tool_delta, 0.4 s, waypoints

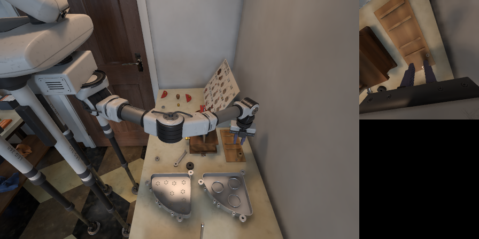R 264 695 586, -2 100 -1, 97 2 -24, 24. Base. Camera 786, -3 67 74, 100 5 0

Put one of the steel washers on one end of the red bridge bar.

R495531564499501503500 B500500500
